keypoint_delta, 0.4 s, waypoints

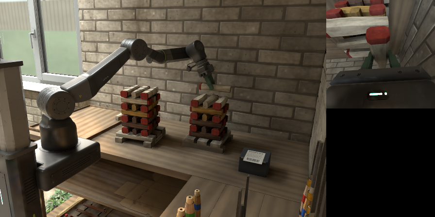R 270 322 1484, 43 88 -22, 45 0 89, 39. Base. Camera 625, 0 29 96, 100 -1 0

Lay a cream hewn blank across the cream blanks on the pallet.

R498500501506500512495499488 B500500500
